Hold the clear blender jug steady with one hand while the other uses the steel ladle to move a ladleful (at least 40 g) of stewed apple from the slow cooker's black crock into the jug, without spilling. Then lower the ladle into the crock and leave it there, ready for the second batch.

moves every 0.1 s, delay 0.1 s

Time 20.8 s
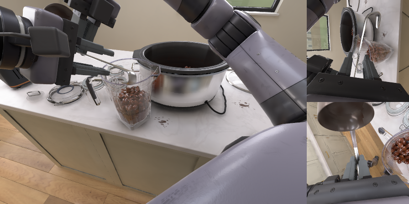C542 R456531333449583477553551567012e545524336 L477533326551552568470585458030e404486233

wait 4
R500500500500500500528
hold
hold
hold
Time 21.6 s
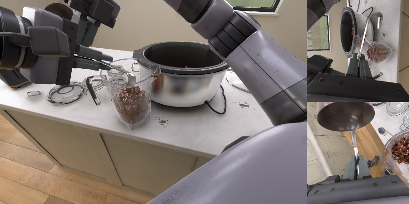C542 R456531333449583477553552567012e545524336 L477533326551552568470586458007e404486233

hold
hold
hold
hold
R502495502 L500499500
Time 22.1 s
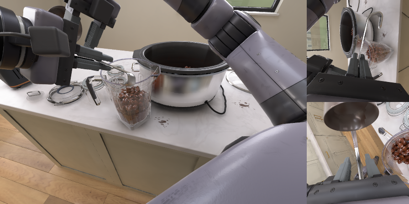C542 R456531333449583477553552567040e545524336 L477533326551552568470585457007e404486233

R504488506 L500499500500499500500
R507478511499499499500 L500499500496496495500
R510470515 L500500500492492489500
R512464517499499499500 L499500500485485480500
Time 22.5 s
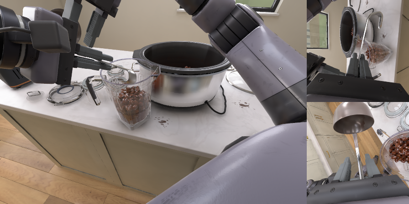C541 R458525336449583476553552567040e544521336 L477533326551552568476585453007e404486233

R515463516499499498500 L500499500480479473500
R521465510499498498500 L500499500476475469500
R527468502499498498500 L500499500474473466500
R533472493498498498500e518479495 L500500500474473465500
